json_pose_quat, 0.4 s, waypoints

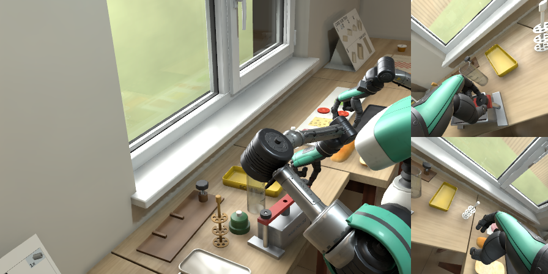R 433 -324 236, -1 1 -100, 100 1 -1, 44, tips 15 18 124, 23 76 125, 6 77 125, -10 40 66, -22 39 60. L 418 -73 134, -1 2 -100, -93 -37 0, 11, tips 16 -30 123, 15 -68 125, 7 -44 70, -10 -40 62, -21 -40 56. Base. Camera -250 908 897, 66 -59 -46, -69 -72 -6
{"right": {"position": [0.433, -0.324, 0.236], "rotation": [0.008, -0.704, -0.710, 0.002], "gripper": 0.044, "thumb": [0.015, 0.018, 0.124], "index": [0.023, 0.076, 0.125], "middle": [0.006, 0.077, 0.125], "ring": [-0.010, 0.040, 0.066], "little": [-0.022, 0.039, 0.060]}, "left": {"position": [0.418, -0.073, 0.134], "rotation": [0.004, -0.827, 0.562, 0.008], "gripper": 0.011, "thumb": [0.016, -0.030, 0.123], "index": [0.015, -0.068, 0.125], "middle": [0.007, -0.044, 0.070], "ring": [-0.010, -0.040, 0.062], "little": [-0.021, -0.040, 0.056]}, "base": [0.000, 0.000, 0.000]}

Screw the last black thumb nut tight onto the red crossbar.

{"right": {"position": [0.434, -0.323, 0.235], "rotation": [0.007, -0.704, -0.710, 0.003], "gripper": 0.043, "index": [0.024, 0.075, 0.125], "middle": [0.006, 0.076, 0.125], "little": [-0.021, 0.039, 0.059]}, "left": {"position": [0.421, -0.073, 0.134], "rotation": [-0.001, -0.649, 0.760, 0.005], "gripper": 0.000, "thumb": [0.022, -0.077, 0.095], "index": [0.027, -0.014, 0.090], "middle": [0.007, -0.044, 0.065], "ring": [-0.010, -0.041, 0.057], "little": [-0.021, -0.040, 0.053]}}
